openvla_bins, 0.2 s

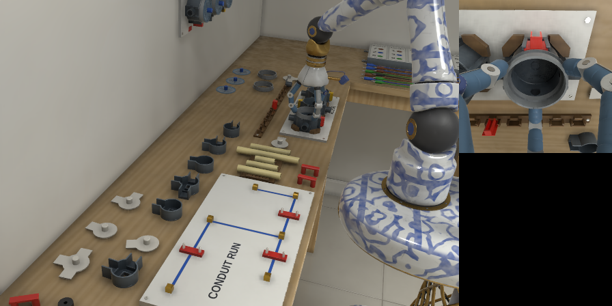R 245 -130 1476, -5 87 48, -73 30 -61, 67, tips 0 -42 146, 37 20 146, -36 20 146. Base. Camera 655, 5 -87 -49

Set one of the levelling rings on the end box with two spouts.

129 127 127 128 128 128 126 128 127 128 129 129 127 126 129 128 128 128 128
